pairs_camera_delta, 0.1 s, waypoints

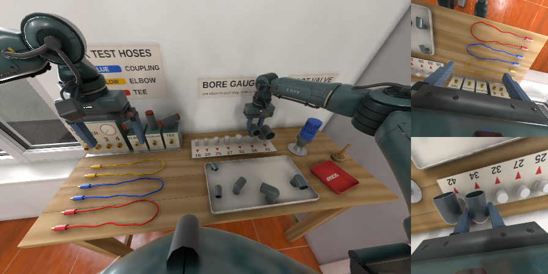R 220 -39 632, 0 75 67, -99 7 -8, 37. L -225 8 347, 0 75 66, -99 7 -8, 110. Base. Camera 482, 0 -75 -66

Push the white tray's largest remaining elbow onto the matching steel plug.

R: position x=+0 y=+4 z=+3 rotation rx=+0.2 ry=+0.1 rz=+0.4 grip=-14 | L: position x=+1 y=+0 z=+0 | base forward=+0 left=+0 turn_left=+0.0
